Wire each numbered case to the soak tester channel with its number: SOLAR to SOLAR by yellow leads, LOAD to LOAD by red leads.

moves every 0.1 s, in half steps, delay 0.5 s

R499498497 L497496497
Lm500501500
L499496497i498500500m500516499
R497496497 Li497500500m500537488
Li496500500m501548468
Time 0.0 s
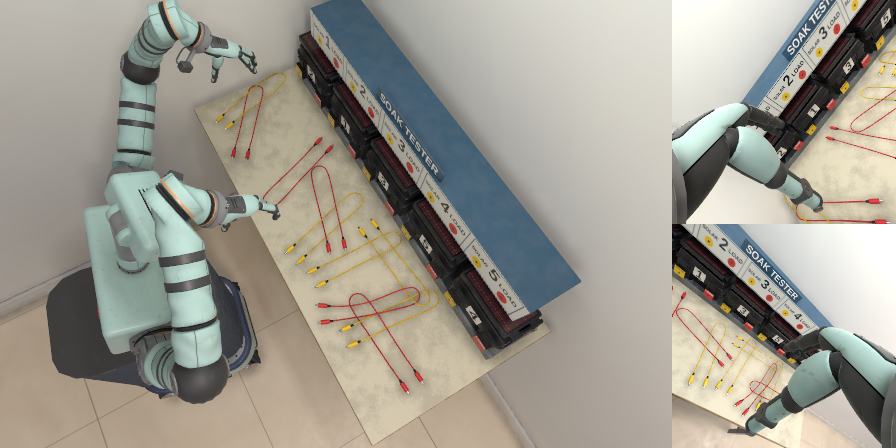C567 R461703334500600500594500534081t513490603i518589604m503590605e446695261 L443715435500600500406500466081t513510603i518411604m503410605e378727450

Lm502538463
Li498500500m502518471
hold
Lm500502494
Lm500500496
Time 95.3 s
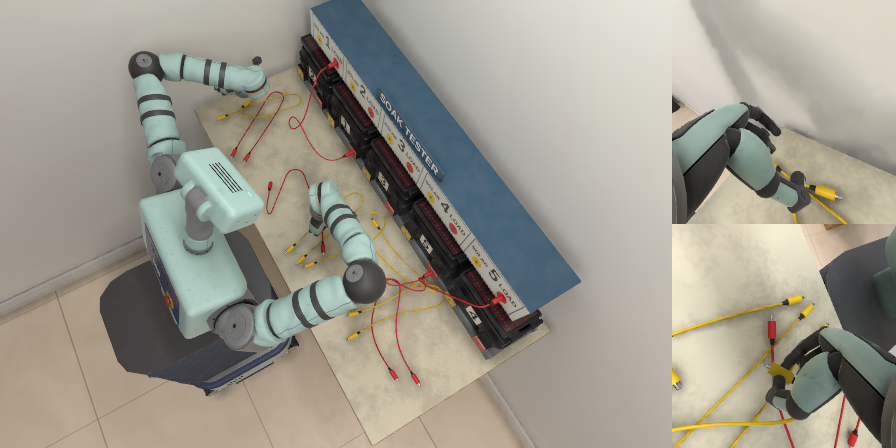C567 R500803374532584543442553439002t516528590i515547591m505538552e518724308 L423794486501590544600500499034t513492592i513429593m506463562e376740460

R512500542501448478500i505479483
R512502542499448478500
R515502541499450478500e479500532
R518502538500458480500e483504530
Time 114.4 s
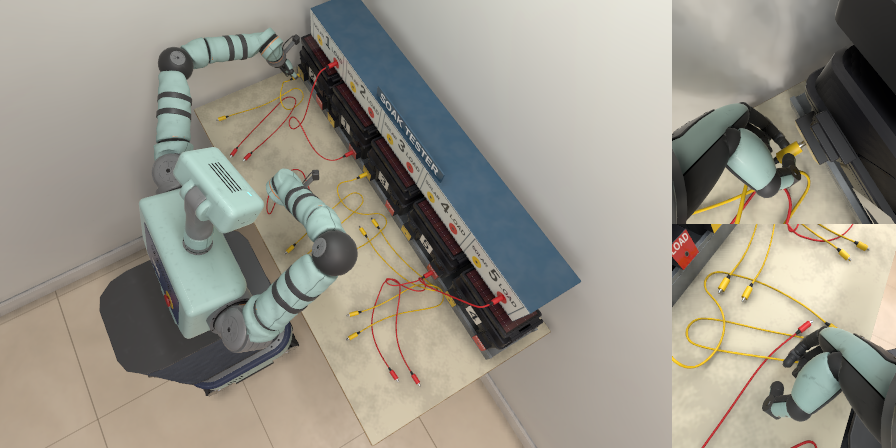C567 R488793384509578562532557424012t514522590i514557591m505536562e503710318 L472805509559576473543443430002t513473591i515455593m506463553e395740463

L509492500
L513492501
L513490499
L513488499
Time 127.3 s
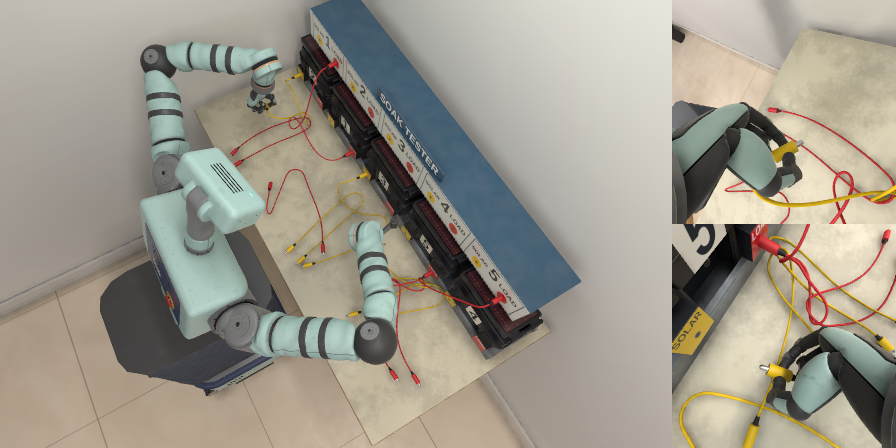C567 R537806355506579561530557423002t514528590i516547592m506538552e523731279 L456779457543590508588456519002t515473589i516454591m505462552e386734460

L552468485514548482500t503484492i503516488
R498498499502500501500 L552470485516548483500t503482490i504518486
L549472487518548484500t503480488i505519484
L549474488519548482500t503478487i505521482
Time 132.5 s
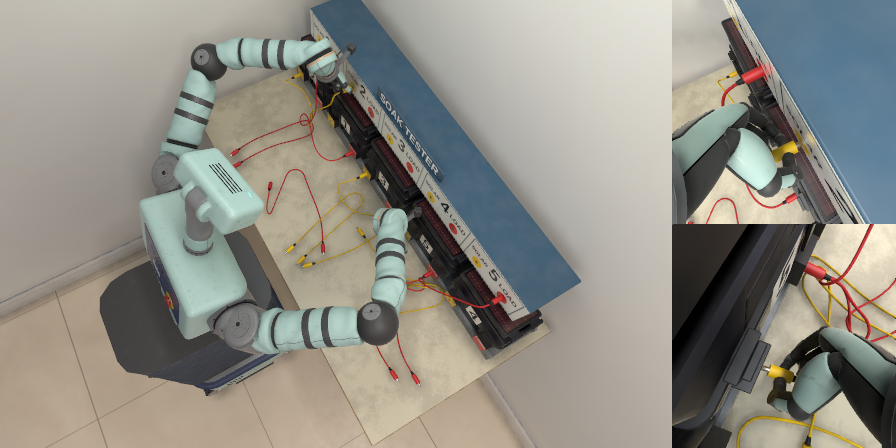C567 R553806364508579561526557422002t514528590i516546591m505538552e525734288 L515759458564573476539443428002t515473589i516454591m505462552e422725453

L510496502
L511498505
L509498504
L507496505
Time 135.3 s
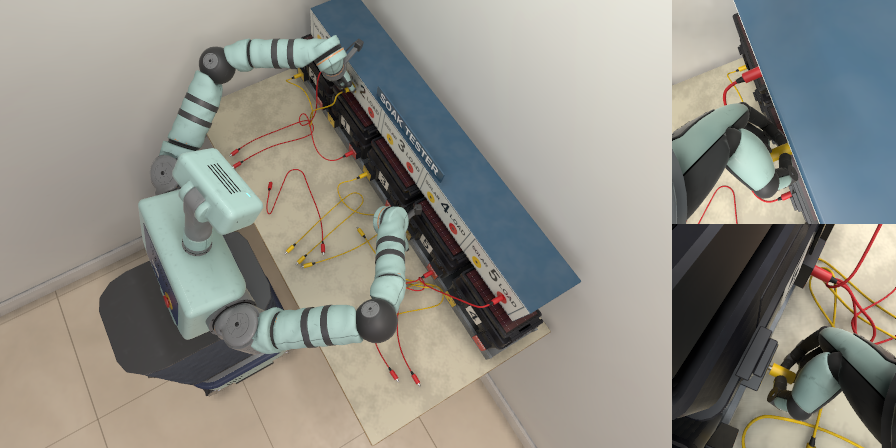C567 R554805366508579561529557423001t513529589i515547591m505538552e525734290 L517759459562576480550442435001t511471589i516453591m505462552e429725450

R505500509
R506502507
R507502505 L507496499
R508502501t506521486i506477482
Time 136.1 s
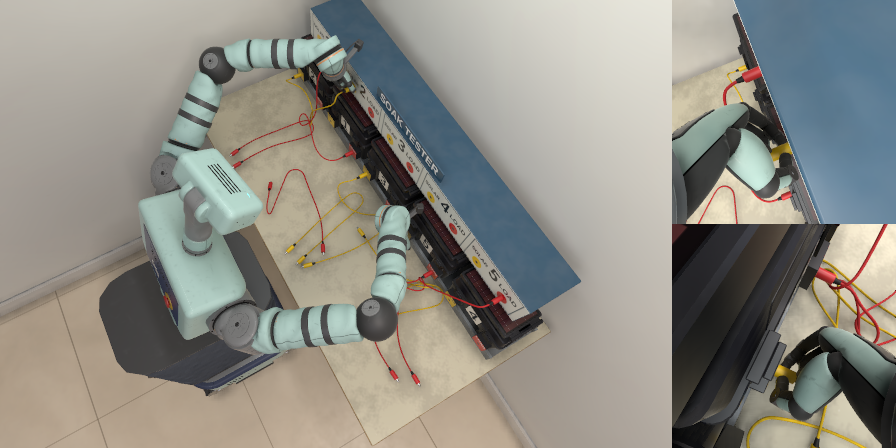C567 R555806366509578561529557423000t512530589i515548592m505538552e526734291 L517759459562576480550443435001t512471589i516453591m505462552e429725450

hold
R503496499t505516491i505481486 L502496496t506484491i504517488
R499496497t502506498i502492497 L498496495t502494498i501507497
R497496497t500499500i500499500 L499496493t499500500i500500501
R497496497i500501500 L496496494t499501500i500499500
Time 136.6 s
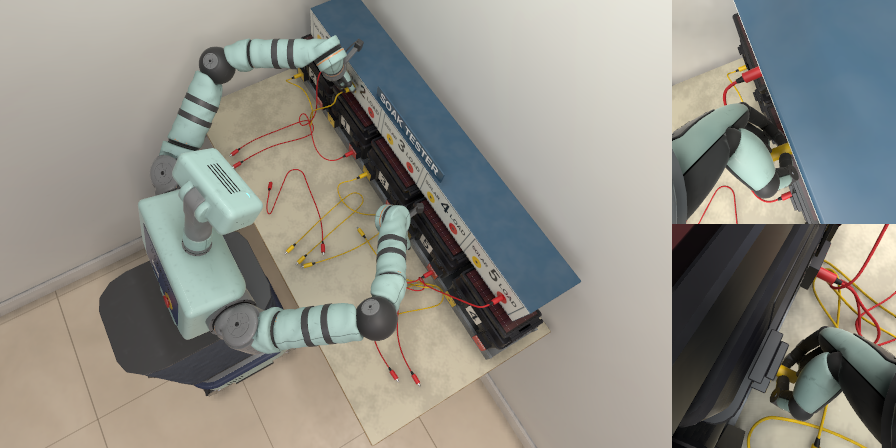C567 R555806367508579561529557423000t512531588i515548592m505538552e526735291 L517759459562576480550443435001t512471589i516453591m505462552e429725450

R498496495t499499499i499501499 L496494494t500502499i500499499
R495492491t500498499i500502499 L493492497t500503500i500499499
R492484483t500495500i499506499m500499502 L484484497t500506501i499495499m500500502
R487476475500498500500t501492501i499509499m500499505 L471476496t501507501i499492499m500501505
R479472473501490498500i499506499m500498506 L461480483496494498500t502504501i499493500m500502506
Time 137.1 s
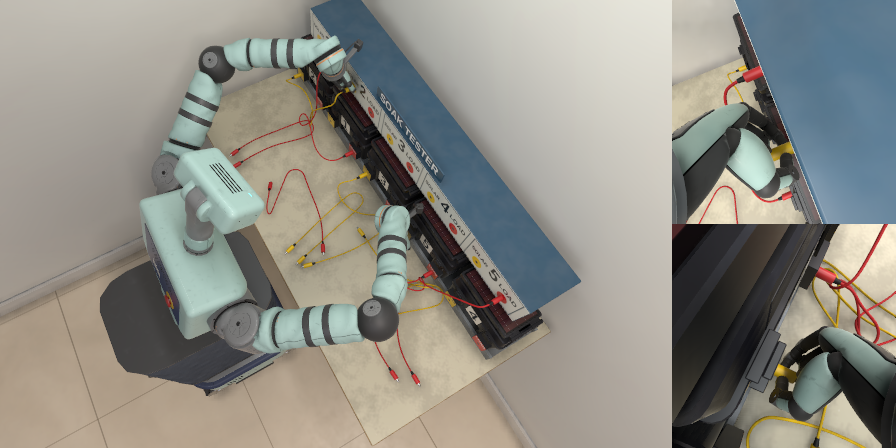C567 R555805366509578562529557423002t512529589i516549593m505538552e525734290 L517759459562576480550443435002t512472589i515452592m505462552e428724450

R473474473501480498500t502498502m500499506 L455490468492486494500t502501501m500501506
R475478478501464498500m500500505 L458500456483472488500i500499501m500500505
R479482484504450495500i500499500m500500504 L463508449476460485500
R482484490507446494500 L469514445471458487500m500499502
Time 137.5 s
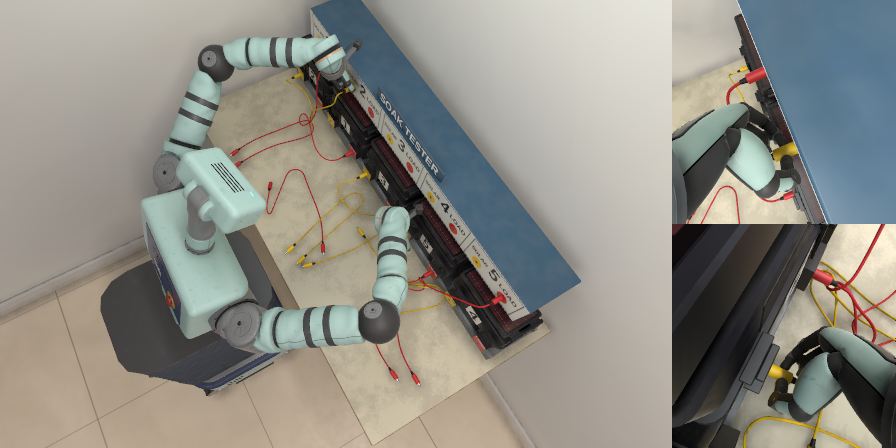C567 R554804365508578561529557423006t512526588i515552592m505538553e525733288 L515758459562576480550443435007t512475589i515449591m505462553e426724451

R482484492506446492500 L473516442470458489500
R483486495507444490500 L472518440468456493500m500500501e490510509
R483486499510444487500 L473518436467458496500
R482488501511446485500 L475520437466458498500
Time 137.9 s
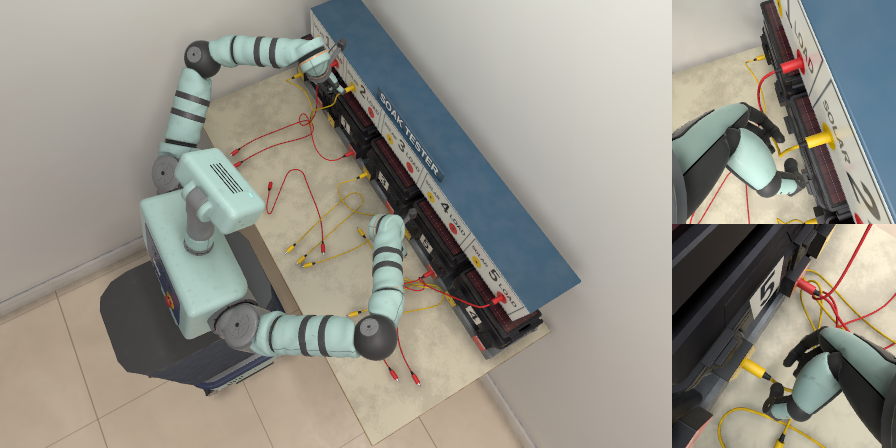C567 R549799359499578563542557430013t513521591i514558591m505536560e523730280 L507756453568571483554436445013t514479590i514442591m505464560e417723454

R481492503512448483500 L479522437467458501500
R482492505513448480500 L481522437465458505500
R484492506514450478500e495508481 L481522437466460507500
R483494508513452475500 L482520436467460510500
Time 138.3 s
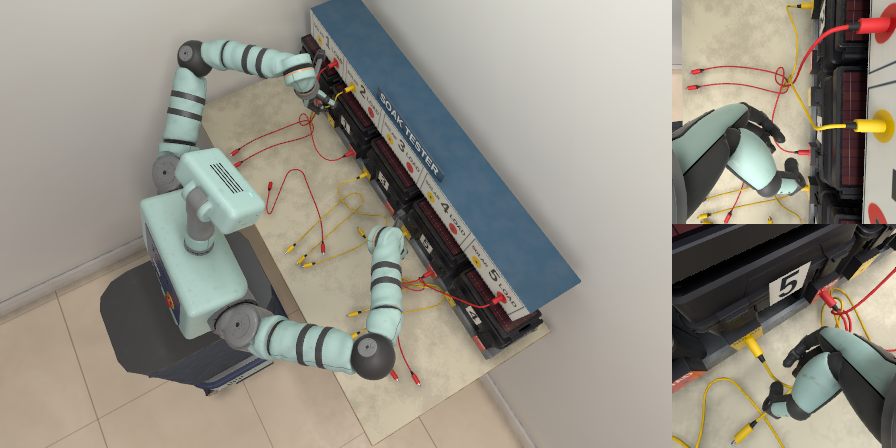C567 R545796358478576561571556457012t514522591i514557591m505536562e522731270 L501759441578562493560423480013t514479591i514442592m505463562e412726457

R483498510515452471500 L482520436467458512500
R485500509515454470500 L483522438466458514500e518506499
R484504506514456467500 L485522439468458514500e522510499
R487506505512462466500 L486522442471458518500e527512499
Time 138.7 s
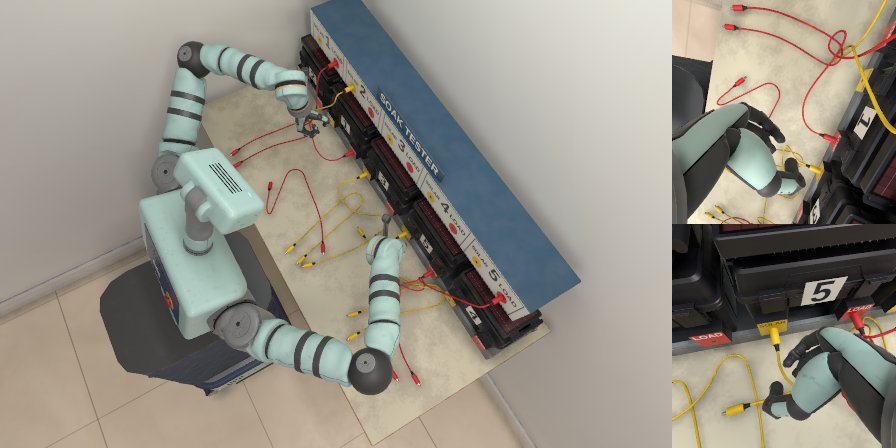C567 R540795359464575555588547494012t514522591i514557591m505536562e520734264 L496764427579562503560422519013t514479591i514442592m505464562e412729458

R489512506514468469500 L487524444470460520500
R491518507510478478500 L489522445469460521500
R491524505505488489500 L489522445471458522500
R495516502 L490520448473458523500
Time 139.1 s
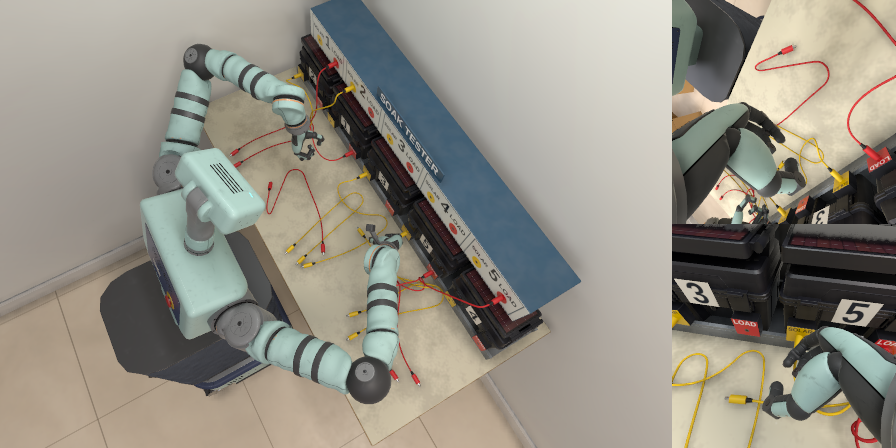C567 R537795361461578549591526532012t514522591i514557591m505536562e520736260 L492770414571570511554436555013t514479591i514442592m505464562e415731458

R498504499501500498500 L489520450474460526500
L490520452475460528500
R498496499500500500500 L491520455475458528500
L492520457476458531500
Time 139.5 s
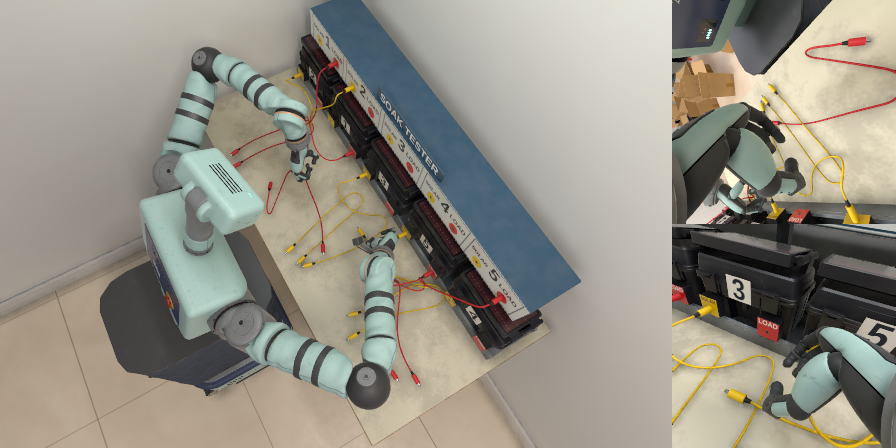C567 R535798362467582547583502555012t514522591i514557591m505536562e520739258 L489776402555582515539458582013t514479591i514442592m505464562e420734458

L491522459478460532500
L493522460478460532500
L494520463479460534500
L493520466478460536500e518514495
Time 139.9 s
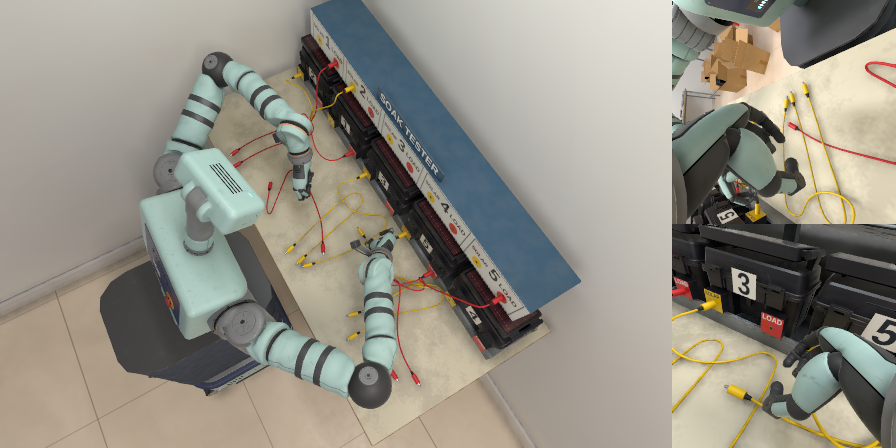C567 R535801362468582547582500557012t514522591i514557591m505536562e521741258 L487782389530595511513484598013t514479591i514442592m505464562e427738457

L494520469480458535500e514518497
L496520470482458536500e517522496
L495520472481460538500
L495522472484464537500
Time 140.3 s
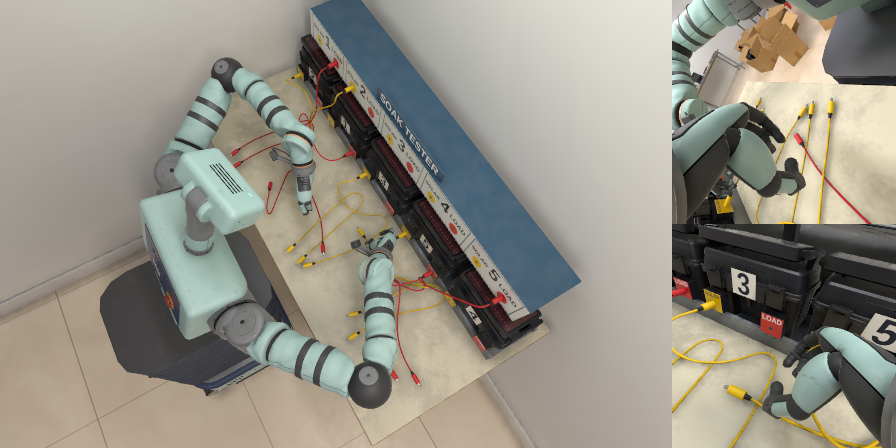C567 R535801362468582547582500557012t514522591i514557591m505536562e521741258 L485787381507600502487499599013t514479591i514442592m505464562e431742456

L493526471486468531500
L492530473491480520500
L492532477496490509500
L496518485
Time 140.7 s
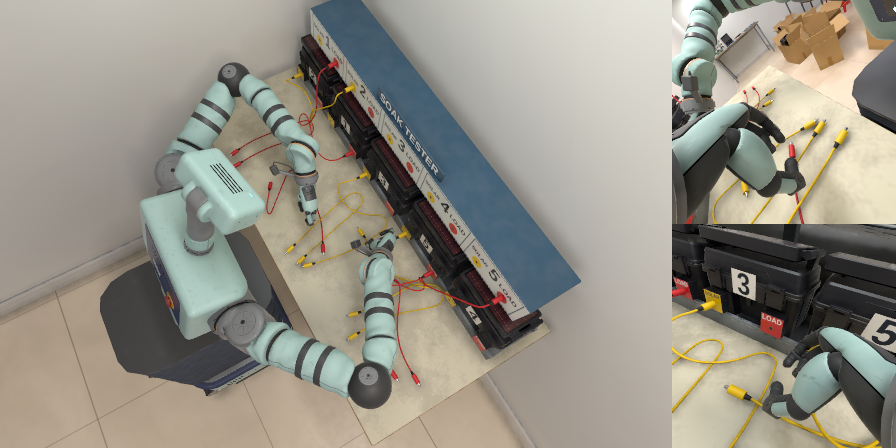C567 R535801362468582547582500557012t514522591i514557591m505536562e521741258 L483792373481597485455505589013t514479591i514442592m505464562e435745456

hold
hold
L497498501
hold
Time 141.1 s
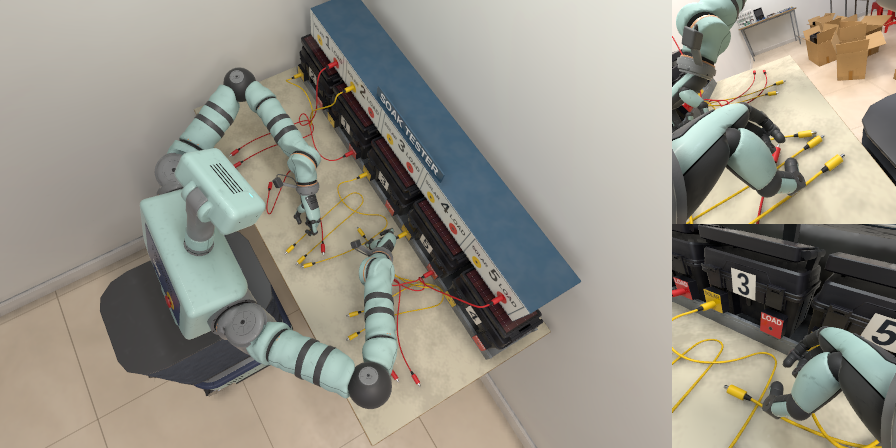C567 R535801362468582547582500557012t514522591i514557591m505536562e521741258 L482798366464588469436501577013t514479591i514442592m505464562e438749455

hold
R496496500
L497498501
hold
R497498501
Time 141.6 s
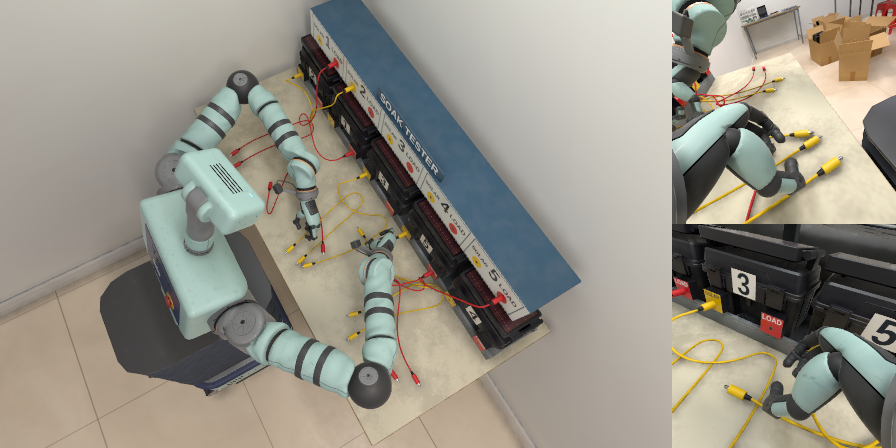C567 R535801362468582547582500557012t514522591i514557591m505536562e521741258 L482801365464588468434501575013t514479591i514442592m505464562e439750454

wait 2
R478530521 L474530484500508500500
R458562541500498500500 L451560468499514502500e523520488
R459566543 L455564468499510502500e529486478
R469554537 L466554477e532462466
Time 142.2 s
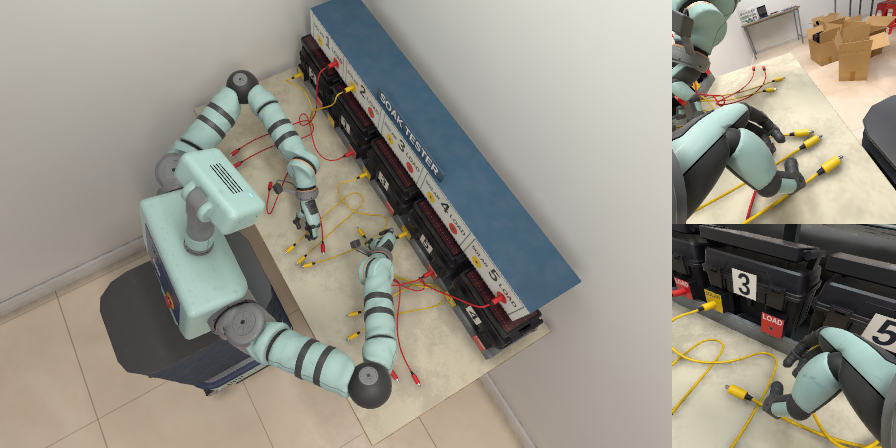C567 R535801362468582547582500557012t514522591i514557591m505536562e521741258 L482801365464588468434501575013t514479591i514442592m505464562e439750454

R478538525 L476538485e522470475
R486524513 L486524492e515488485
R491512505 L493514495e510498491
R497508501 L496506498e506502496
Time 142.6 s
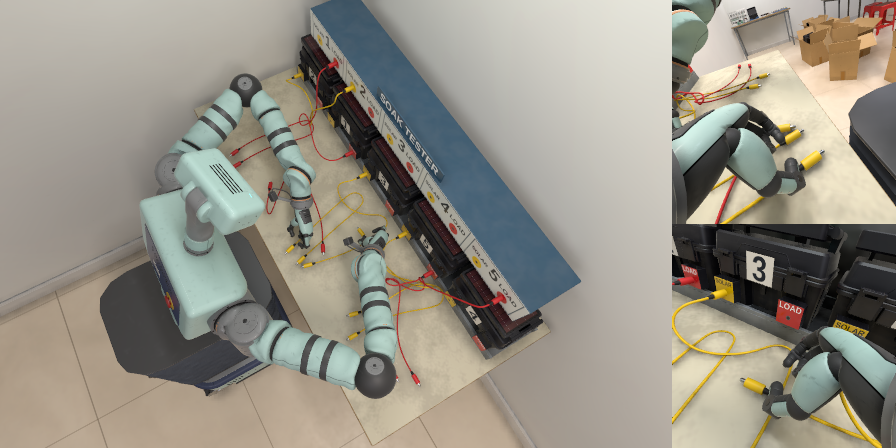C567 R529811369467582547582500558012t514522591i514557591m505536562e526749266 L474811360461587470440500580013t514479591i514442592m505464562e443751452

L498500499
hold
hold
Li500501500
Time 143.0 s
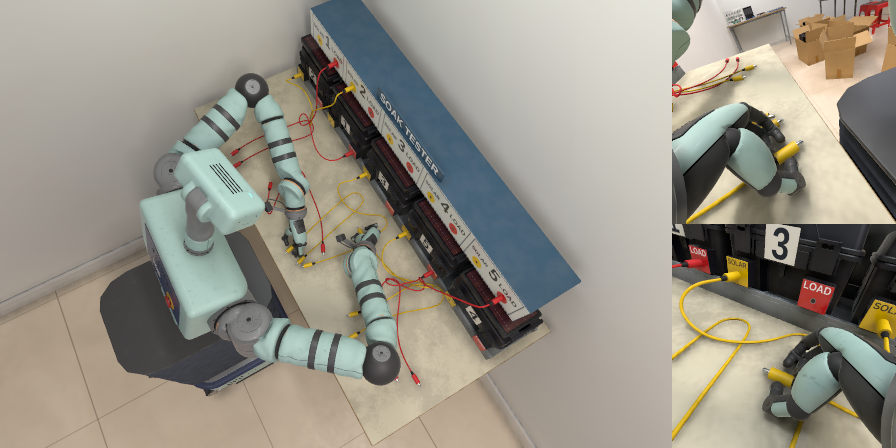C567 R526818373467582547582500558012t514522591i514557591m505536562e528754270 L471818358461587470440500580013t514479591i514442592m505464562e447746448

Rt500502500i500497500 Lt500497500i500504500
Rt500504500i501495500 Lt500495500i500505500
Li501505500
Ri501495500 Li501505500
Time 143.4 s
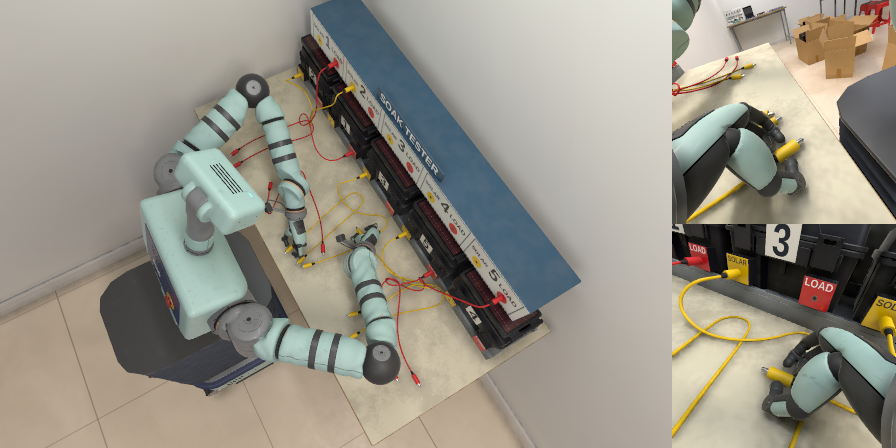C567 R526818373467582547582500558012t515522590i514557591m506536562e528755270 L471818357461587471440500580013t514479590i514443592m505464562e447745447

Rt499498500i500495500 Lt500498500i500505500
Ri500495500 Lt500498500i500505500
Ri500495500 Lt500503500
Ri500495500 Lt501492496i502509495m500500499
Ri500495500 Lt502483490i504516488m500500497
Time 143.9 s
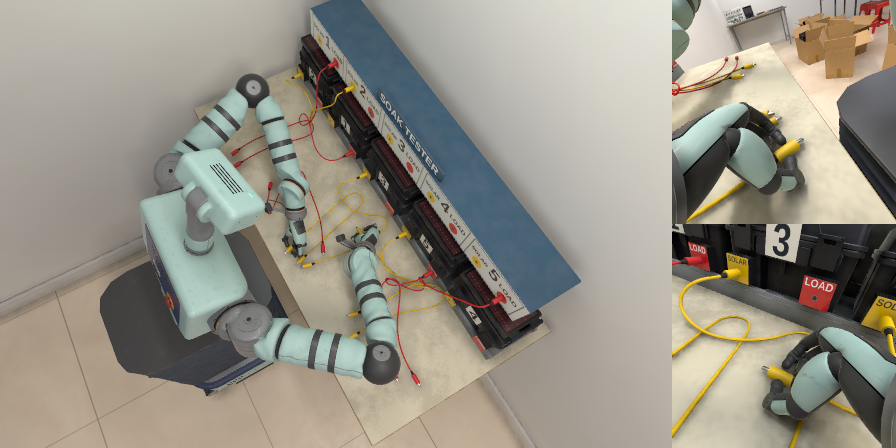C567 R526818373467582547582500558008t515524591i515553591m506536562e528755270 L471819358461587471440500580008t514475590i515447592m505464562e447745447

Rt500505499i501496498 Lt503476485i505519483
Rt501515494i503489492m500500498 Lt502482490i503515489m500500497
Rt503524487i505483484m500500497 Lt502484492i503515491m500500497
Rt503524486i505481483
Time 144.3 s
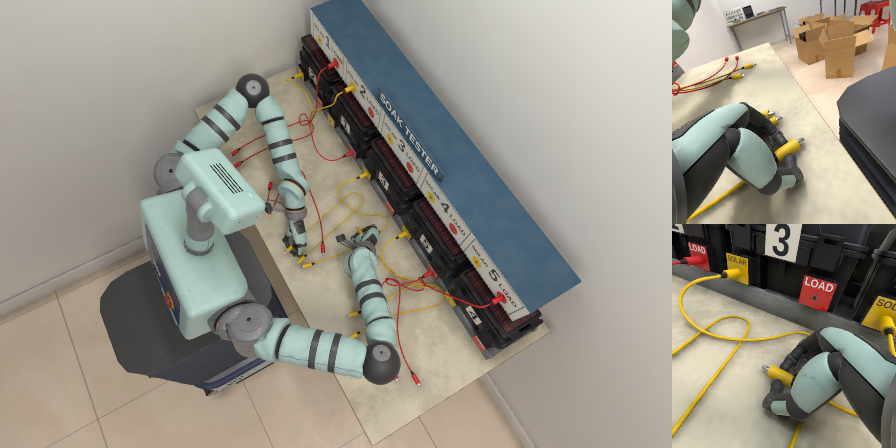C567 R526819373467582547582500557006t515523590i515547592m506536562e528755270 L471819358461587471440500580005t515475591i515451592m505464562e447745447

Rt502521489i504482487m500500497 Lt502489495i502512493m500500497
Rt502517491i504484489m500500497 Lt502491496i502510494
Rt502519489i504482486 Lm500500498
Rt502521487i505480484m500500497 Lm500500498
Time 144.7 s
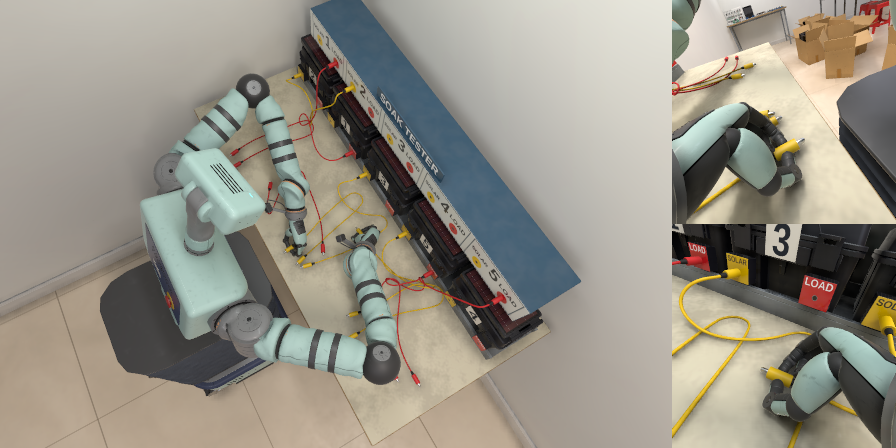C567 R526819373467582547582500558004t515524590i516545591m506536562e528755270 L471819358461587471440500580001t515472589i516453590m505463559e447745447

Rt503523485i506478481
Rm500500498 L498496499
Rm500500498 L498492499m500499499
R497498501 L497482501501502498500e496488500
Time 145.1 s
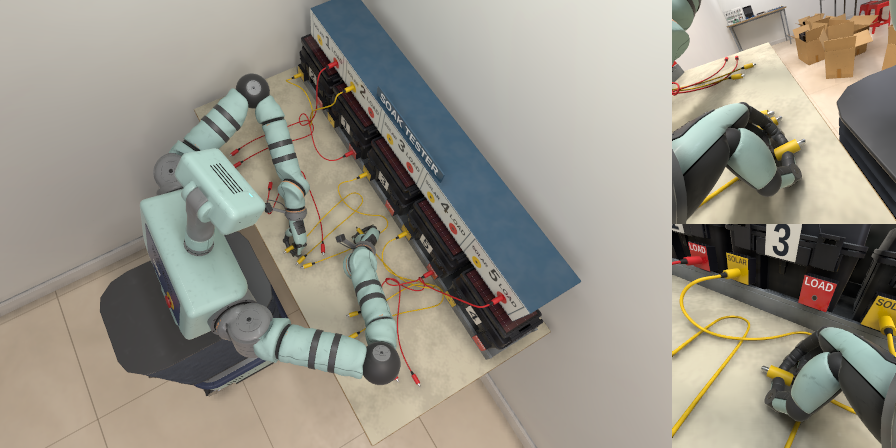C567 R526818373467582547582500557002t515526590i516545592m506537558e528755270 L471819357461587471440500580001t514472589i516453591m505463556e447745447

R497492501 L496464509501506492500e483470504
R497484497m500501499 L495452515501512483500e473462508
R489466484498506499500t502519488i505481484m500501499 L494452519502524470500e469466511
R484452471498516499500t502515491i504484488m500501498 L495458522504534460500e469478517
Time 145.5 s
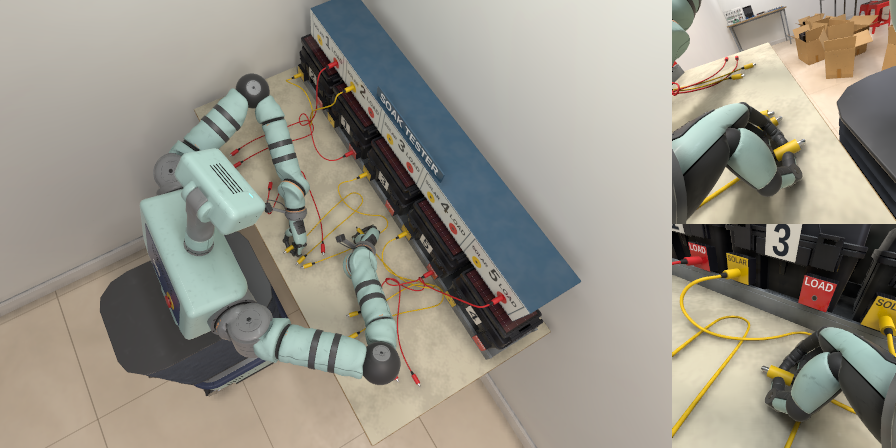C567 R526818373467582547582500557002t515527590i516545592m506537555e528755270 L471818357461587471440500580002t515472590i516453591m505463554e447745447

R490446463496530498500t501513494i503486492 L494464524506536455500e463490521
R499446458494542499500t501515492i503484490 L495468526509536454500
R506448457495548502500t502518490i504482487 L495470531510536456500
R513448455495548502500t503520488i505480484m500500501 L496472533510536456500e458510527
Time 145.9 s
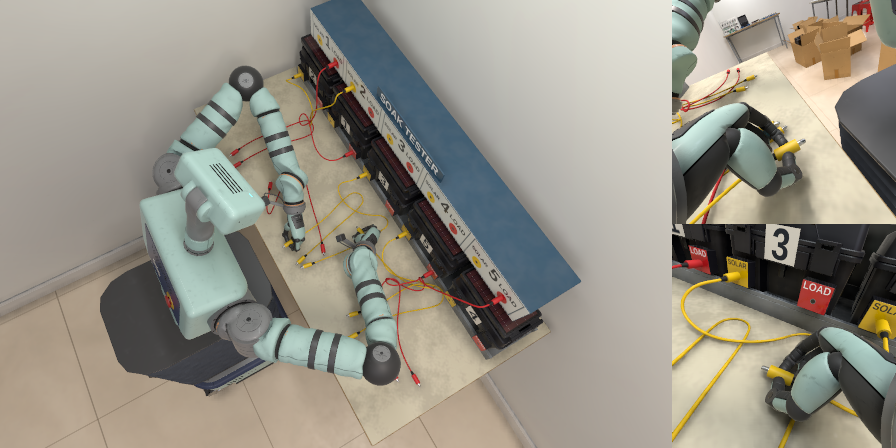C567 R526816372467582547582500557002t515527590i516546592m506537553e528754270 L471811360468591474446505584002t515472590i516453591m505462553e444738447

R521448452497546503500t503522486i505478482 L495474537513536455500e457514525
R526446450498546506500t504524484i506477480 L494474539515536456500e453506523
R529446449499546508500t504525483i506476479 L495476541516534459500
R531446448500544509500 L494478543517534460500m500500499
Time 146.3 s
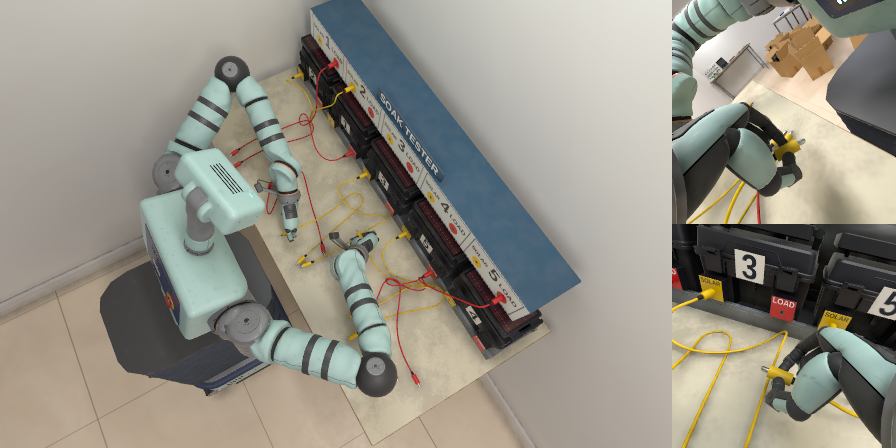C567 R525805364480584551594501534002t515527590i516546593m506538552e525747264 L471804366495599485474514596002t515472590i516453591m505462553e435734451

R536448448502544512500 L493482547522536459500
R539448449502542512500 L492482549524536460500t502487494i503513492
R542448448503542512500 L494484550523536462500t502485492i503515490
R544446449504540515500 L492486549524536465500t502483490i504517488
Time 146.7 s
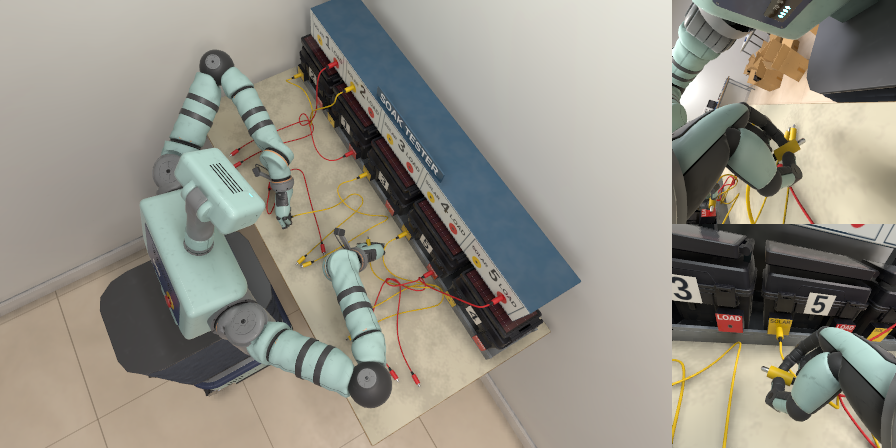C567 R531794353496584554600505500002t515527590i516545592m506538553e521740259 L472798375526596491506507600002t515472590i516453591m505462553e424735457

R544448449505538518500 L491488551526534465500t502481489i504518486
R546452450509538519500 L492490553528536466500t503479487i505520484
R547454451511538520500 L490492552531536468500t504478486i505520483
R548454453510538522500t503523485i506478481 L490494554532536470500
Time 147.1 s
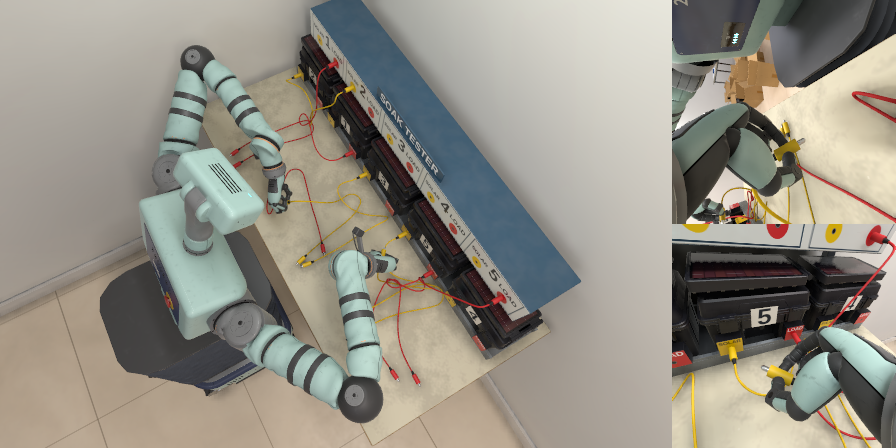C567 R539783342506583555594514468002t515527590i516545593m506538553e515736252 L472794386552585495531486594002t515472590i515453591m505462552e412735460

R547456457512536523500t503525483i506476479 L490496554532538472500
R547460462515534526500 L490498554533538475500
R547464466515530526500 L489500552536538476500e458496491
R547470472515526522500e508492517 L487500551537538479500e462492488
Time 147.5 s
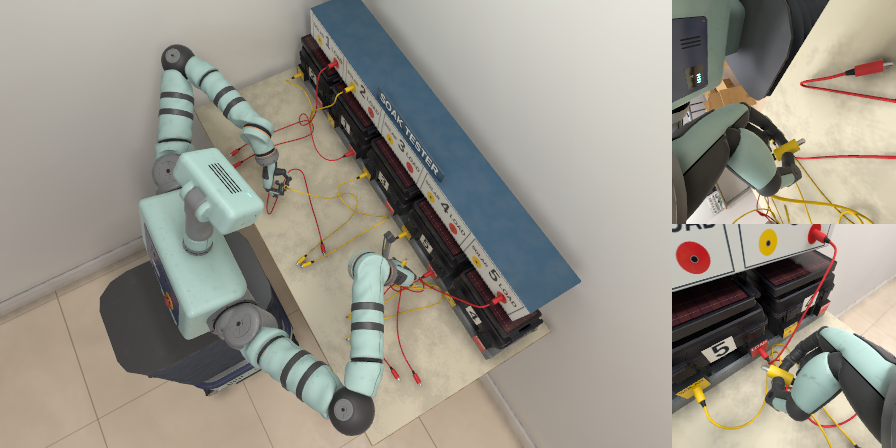C567 R550773331511581558577530444002t515527590i516545593m506538553e511735247 L471792398572570493548458577001t514472589i516453591m505462552e399736462

R542476483510516513500 L487502549538540482500e464502493
R535480494502506505500 L486504548539540484500e470508494
R520490498 L486506548540540487500e474512495
R504496500501502498500 L486506546540540489500e477512497
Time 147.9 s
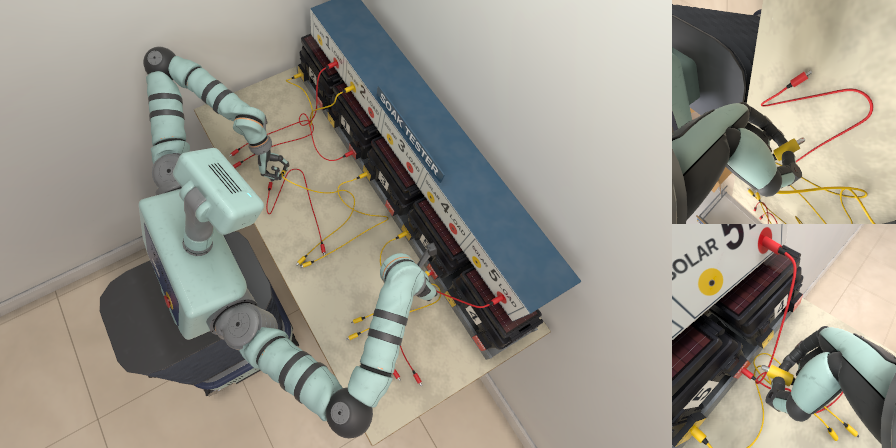C567 R561764322511577563552549430002t515527590i516545593m506538553e510734246 L469791410582556486555432548001t515471589i516453591m505462552e386738462

Rt504523485i506478481 L486508542540540493500
Rt503519488i505481485m500500499 L485508539543542497500
Rt502515492i503484489m500501498 L486510538544542499500
Rt502513494i503486491m500500499 L487510536541540500500
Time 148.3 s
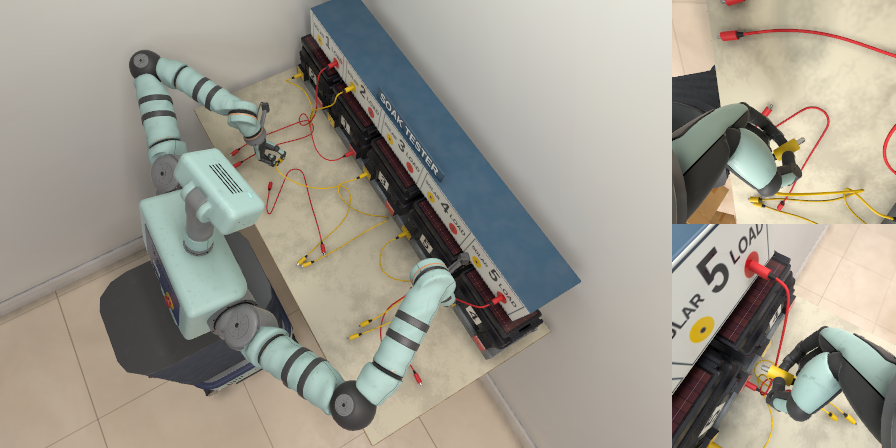C567 R570759319510575566540557429002t514527590i516545593m506538553e512733250 L466792422583550474552415503001t515471589i516453591m505462552e375739459

L489512536538538503500
L493516536533532505500
L503522534520518504500t502482490i504518487
L511522529510508502500t502483490i504517487
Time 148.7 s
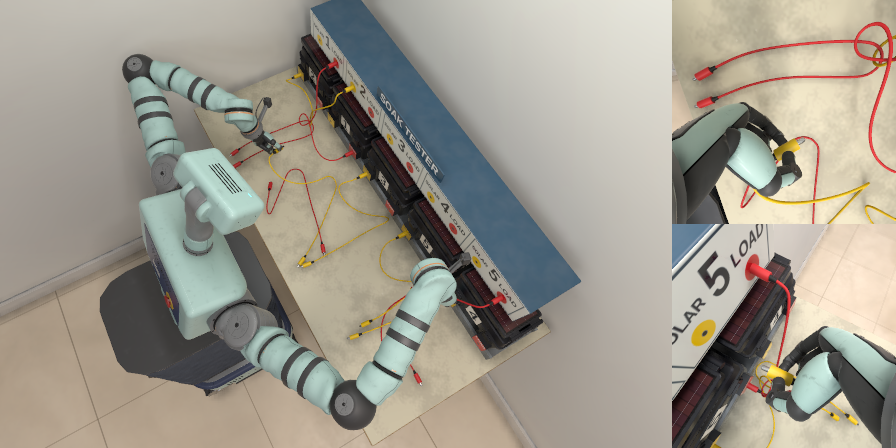C567 R570759319512574566540558429002t515527591i516545593m506538552e512733249 L463795430576555466545417466001t515471589i516453591m505462552e372741458

L508512517t502485492i504516489
Lt502486493i503515490
Lt501490496i502511493m500499499
Lt501491496i502510494
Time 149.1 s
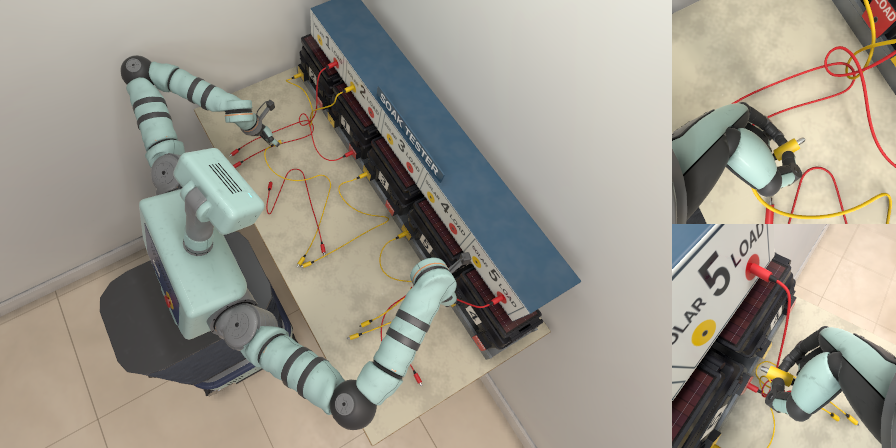C567 R570759319512574566540557429003t514526591i516545593m506538552e512733249 L461799438565566463533431436001t515471589i516453591m505462552e370742458

hold
Lt502490495m500500501
hold
L499496497
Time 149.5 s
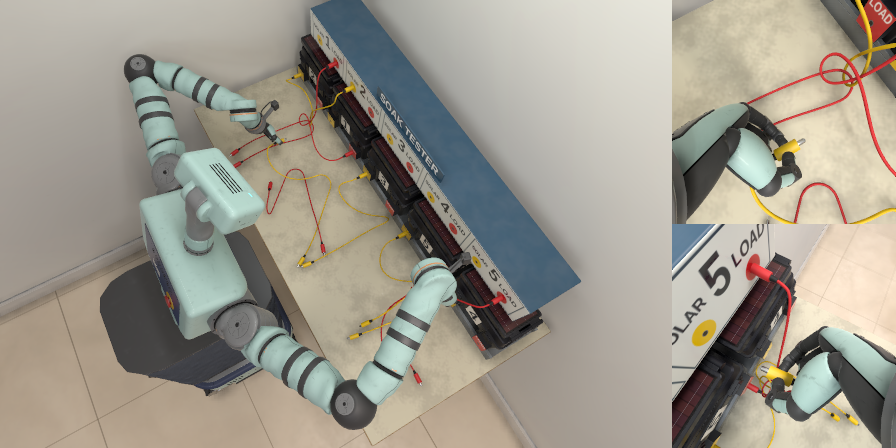C567 R570759319512574566540557429003t514526591i516545593m506538552e512733249 L463802441564568463533433433002t514472590i516453591m505462552e372742459

hold
hold
R502496501 L502496501499498502500
R521496511499506502500 L524486510498486506500
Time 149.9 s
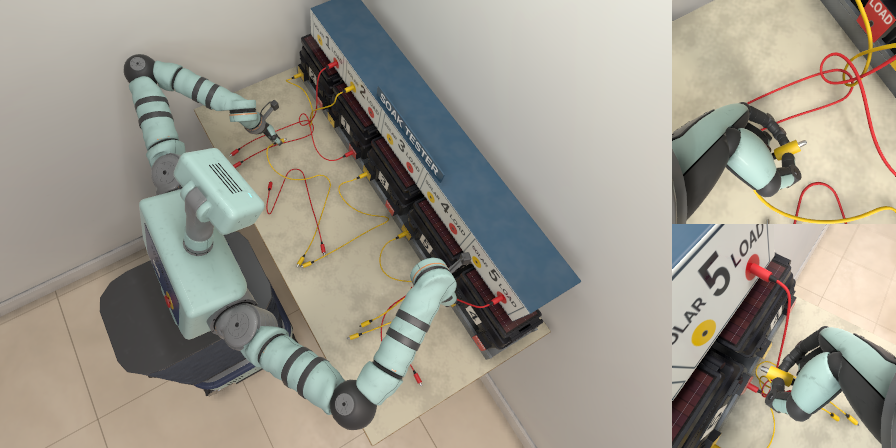C567 R570759319512574566540557429003t514526591i516545593m506538552e512733249 L463802441564568463533433433002t514472590i517453591m505462552e372742459

R542496523499514502500 L549476523496476509500
R549498528497516501500t502515492i503486490m500500501 L568478534498482506500t504489495i501511492e581464509
R545498526497514501500t503518491i504483488 L575484537t504486493i501514490e579468504
R535496520500510500500t503520489i504482486 L573490538t504484492i502515489
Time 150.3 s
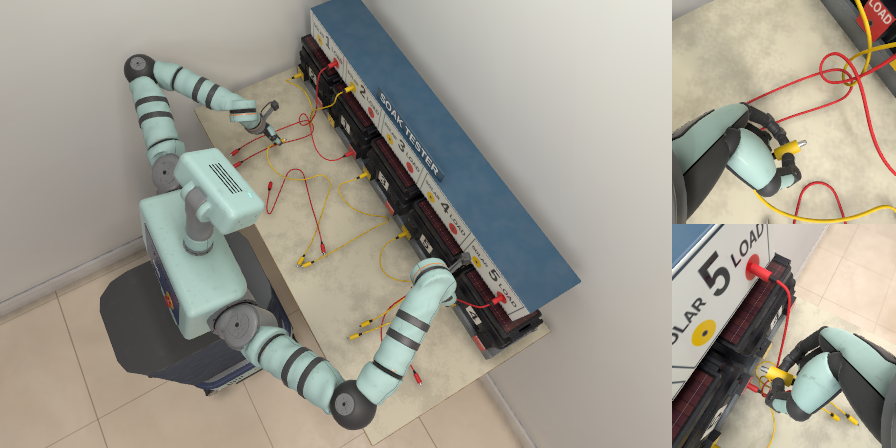C567 R570759319512574566540557429003t514526591i516545593m506538552e512733249 L463802441564568463533433433002t514472590i517453591m505462553e372742459

R525496513t503522487i505480484 L568498538t503481490i504517488
R513494506t504524485i506478481 L559510534t503479488i504518486
Rt503520488i505481485 L546520531t503478486i505520484
Rt502516492i503484489m500500499 L533526525t503477485i505522483
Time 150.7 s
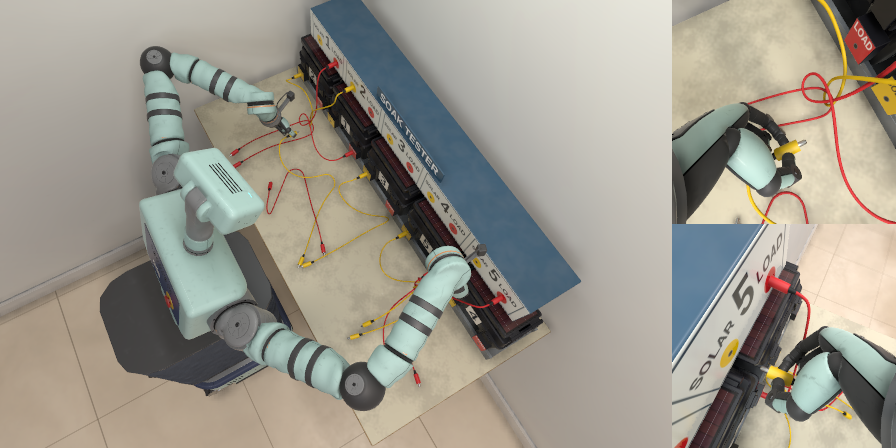C567 R580759324516575564532557424003t514526591i516545593m506538552e516731258 L475798447564570470544434440003t515472590i516453591m505462553e385737461

Rt502513493i503487491 L526526520
L521518516t503477485
L517508512t503478486i505521484
Lt502479488i504520486
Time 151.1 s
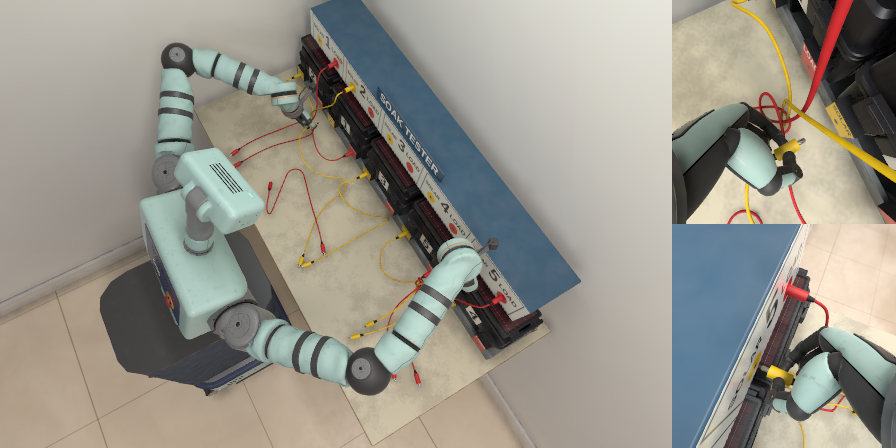C567 R585759327518575563530557424002t515527591i516545593m506538552e519731264 L491801456564570470544434440002t515472589i516453591m505462553e402734461

L500498500t502483491i504517489m500500499
Lt502487494i503513492
Lt502488494i503513492
L498496499
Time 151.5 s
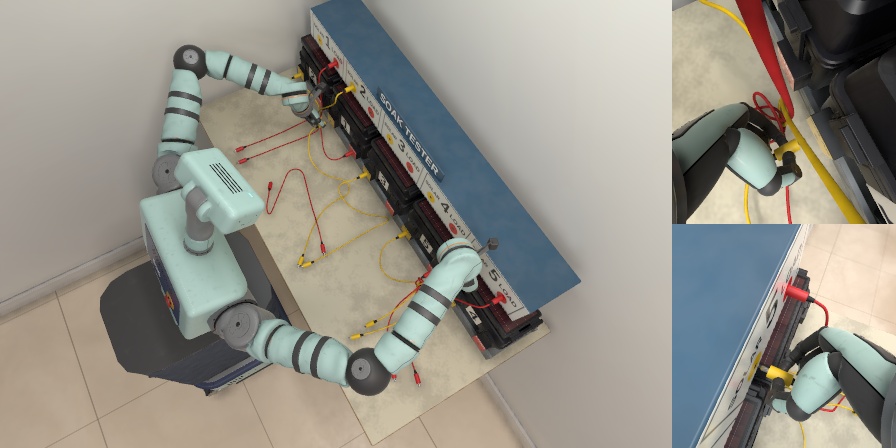C567 R585759327518575563530557424003t515526591i516545593m506538552e519731264 L496805460565570470544434439002t515471590i516453591m505462553e407735461

R501496503 L504494502
R505494504 L507494503
R505494504 L507496503
R505496504 L507496505
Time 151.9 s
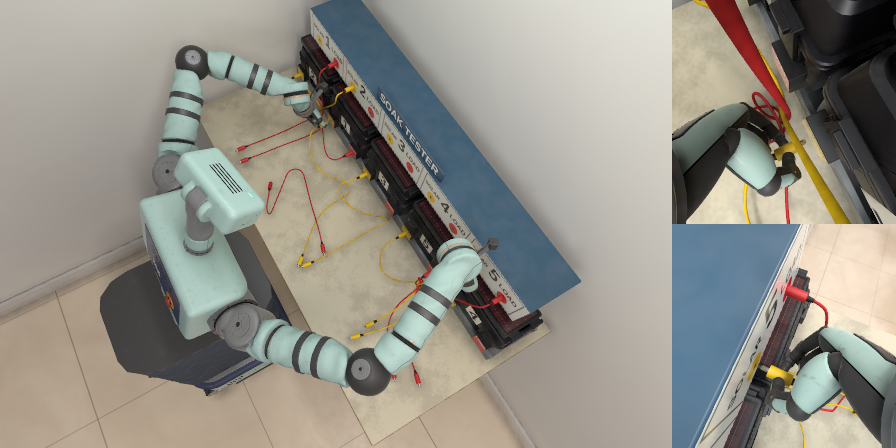C567 R585759327518575563530557424003t515526590i516545593m506538551e519731264 L497806460565570470544434439002t514472590i515453592m505462552e408736462

R505496504 L505496504
R504498502 L504496502t502486493i503514491m500500501
R504498502t502515493i503485490m500500501 L504498502t503483491i504516489
Rt502517491i504483488 Lt503481490i504518487
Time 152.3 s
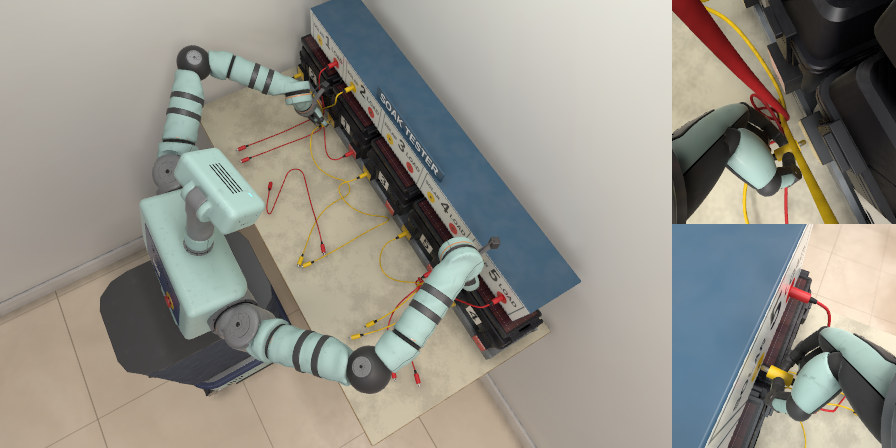C567 R586759327518575563530557424003t515526590i516545593m506538551e520731265 L498805461565570470544434439002t514472590i515453592m505462552e409736461

Rt503519490i504481486 Lt504479488i505520485
Rt504522487i505480483 Lt504477486i505522483
Rt505525485i506477480 Lt505476484i506523481
Rt505526483i506477479 L504498502
